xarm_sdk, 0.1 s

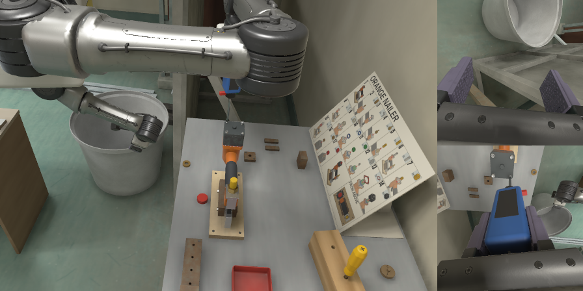R 430 -1 421, 0 0 -100, -100 -9 0, 42. L 162 236 -11, -25 65 -72, 38 75 54, 94. Base. Camera 236 -800 891, 16 72 -67, 99 -14 8
right.set_servo_cartesian([429.5, -1.2, 420.6, -179.9, 0.1, -84.9])
right.set_gripper_position(379)
left.set_servo_cartesian([161.9, 235.8, -10.8, 143.1, -25.3, 171.2])
left.set_gripper_position(850)
base.move(0.0, 0.0, 0.0)

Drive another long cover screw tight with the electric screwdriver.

right.set_servo_cartesian([428.7, -1.3, 416.2, -179.9, 0.0, -84.9])
right.set_gripper_position(290)
left.set_servo_cartesian([161.3, 235.8, -10.9, 143.1, -25.3, 171.2])
